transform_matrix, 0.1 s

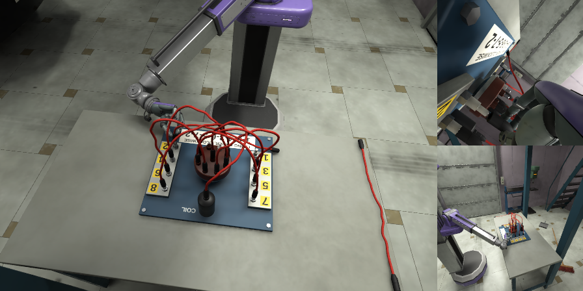R 745 -274 103, 94 34 -3, -34 94 0, 8, tips 12 35 123, 24 59 122, 4 58 123, -8 29 64, -17 31 56. Base. Camera 1277 -67 823, -57 -5 -82, -12 99 2
matrix: -0.030 -0.342 0.939 0.745 -0.011 0.940 0.342 -0.274 -1.000 0.000 -0.032 0.103; gripper: 0.008; thumb: 0.012 0.035 0.123; index: 0.024 0.059 0.122; middle: 0.004 0.058 0.123; ring: -0.008 0.029 0.064; little: -0.017 0.031 0.056
base: 0.000 0.000 0.000

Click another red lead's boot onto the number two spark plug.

matrix: -0.029 -0.342 0.939 0.745 -0.010 0.940 0.342 -0.274 -1.000 0.001 -0.031 0.100; gripper: 0.000; thumb: 0.018 0.064 0.110; index: 0.022 0.047 0.118; middle: 0.005 0.043 0.116; ring: -0.008 0.029 0.063; little: -0.017 0.031 0.057
